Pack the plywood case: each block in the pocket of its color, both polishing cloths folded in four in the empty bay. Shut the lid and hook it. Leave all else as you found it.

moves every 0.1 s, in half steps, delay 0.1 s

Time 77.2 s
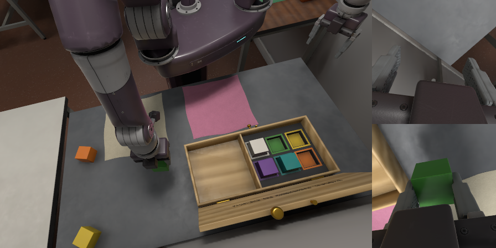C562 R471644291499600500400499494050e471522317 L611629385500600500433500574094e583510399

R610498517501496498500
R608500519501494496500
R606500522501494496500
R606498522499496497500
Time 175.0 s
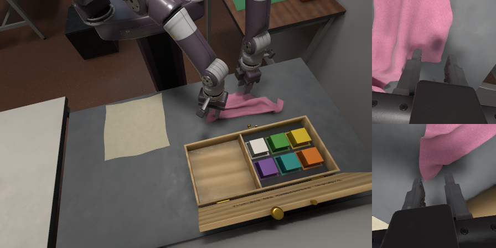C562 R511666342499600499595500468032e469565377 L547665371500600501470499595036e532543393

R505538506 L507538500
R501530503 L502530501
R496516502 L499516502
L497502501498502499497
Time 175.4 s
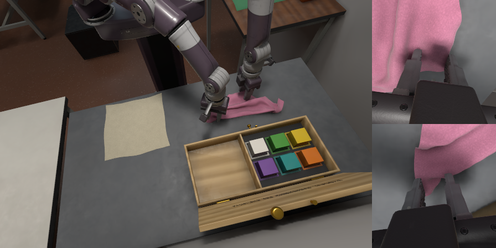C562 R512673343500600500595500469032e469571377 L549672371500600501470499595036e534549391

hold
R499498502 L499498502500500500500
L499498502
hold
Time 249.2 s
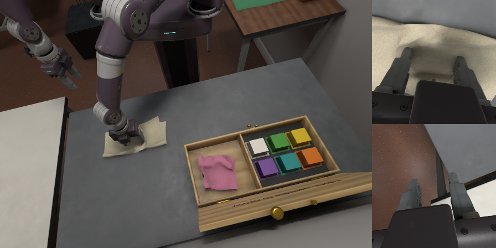C562 R377636371500600500493500400042e393516396 L430674322500600500402500481064e459565359

R535526456 L505458503
R546534444500500500492 L507454507500498500489
R550538438 L521464519502494501500
R550538438498500499495 L536478529502490501485
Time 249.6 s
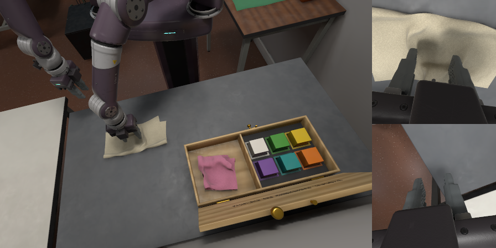C562 R385644358500600501493501400030e397522385 L432666324500600500402500479049e461556361

R553538437 L542486534500488500500
R552538436497502501494 L543492537501486498487
R552538436 L542496538501486498500
R549540439 L537500538501488498496
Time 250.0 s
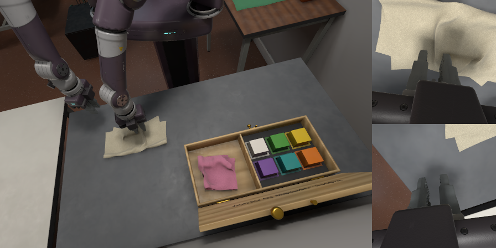C562 R396653344499600501492501400019e403532374 L440664332500600500405500469021e464549363

R545546449 L531508536501488498500
R539548461 L525516534500490500500
R531550473 L517522531500492500500
R524550483498500499497 L511524530500492500500
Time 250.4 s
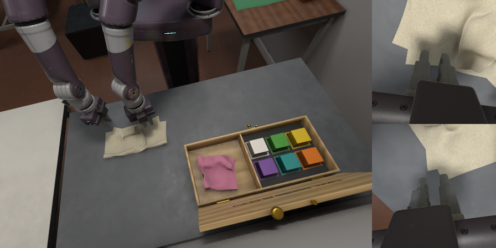C562 R405664335500600501492501400019e409543365 L446667339500600500407500462017e465548364

R518544491 L509522526500492500500
R513536495 L507520522502494501500
R508520498 L505512513
L502502504500498500500
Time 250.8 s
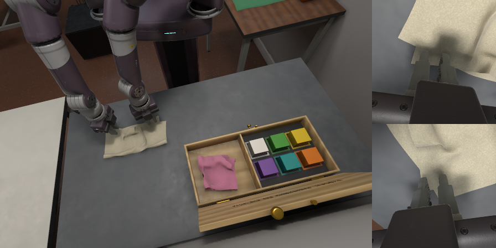C562 R408672333500600501492501400016e410551362 L447672343500600501409500458017e464550364

hold
hold
hold
hold
R500504500 L502502501
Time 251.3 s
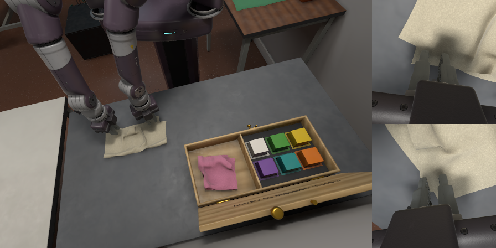C562 R408672333500600500492500400016e410551362 L447672343500600501410501457017e464550364

R500510500 L503508502
R500512500 L503512502
R500512500 L502512501
R501508503 L502510501
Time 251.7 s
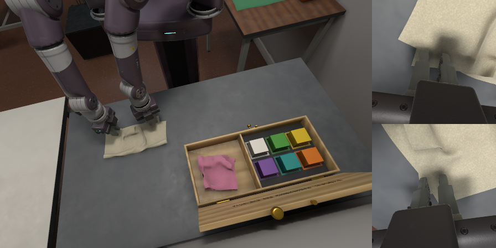C562 R407675333500600500492500400016e410553362 L447675343500600501410501457017e464552364

R501504503 L502504501497502501500
hold
R502502501 L501502503500500500500
R500502500 L503502502
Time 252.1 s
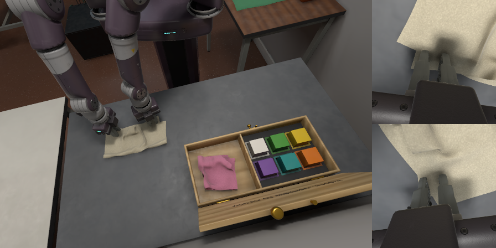C562 R407675333500600500492500400016e410554361 L447675343500600500409500458017e463553364

R496502499500496500500 L509502501500504500500
R491502496500490500500 L512502501500508500497
R486500495500488500500 L516500501501512498496
R483500493500486500500 L519502501501512498500
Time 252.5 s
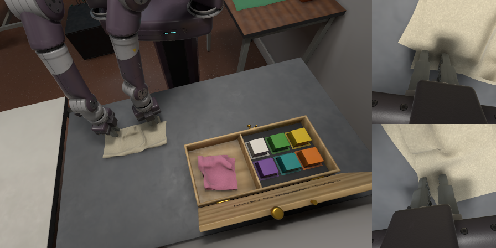C562 R406675332500600500496500400016e409554361 L449675343500600500408500462013e464552363

R481502492499484502500 L520502499500512500503
R481500492499484502500 L522502500500514500500
R481500492500484500500 L523502502500516500500
R482500490500484500500 L520502502501514498500
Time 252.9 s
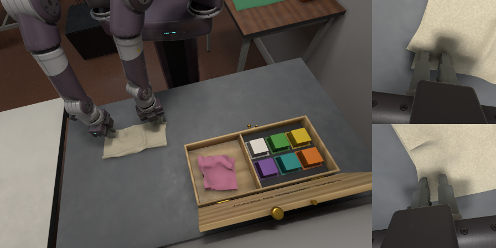C562 R402675331500600500508500400016e406555361 L453675342500600500404500471016e467552362

R486500493500488500500 L516500501501510498500
R491500496497492501500 L513500502500508500500
R492500497497494501500 L510502502500506500500
R496500499500496500500
